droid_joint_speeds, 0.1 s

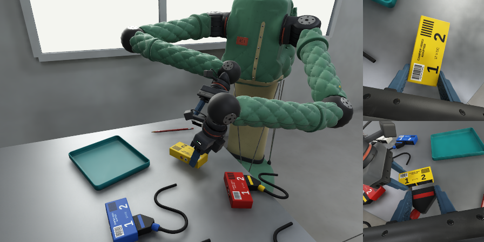R joints 88 24 -97 110 -147 92 99, 820 34 118, 77 -15 -62, -19 -98 0, 46. L joints 64 24 -55 74 -103 94 -59, 935 85 39, -6 -33 -94, -98 18 0, 54. Torso joints 638. Camera 1555 358 524, -78 -43 -46, -49 87 2

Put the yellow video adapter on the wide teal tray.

[-0.02, 0.00, 0.03, -0.14, 0.05, -0.12, -0.10, 0.67, 0.14, 0.00, 0.03, 0.04, 0.09, 0.13, 0.09, 0.59, -0.001]
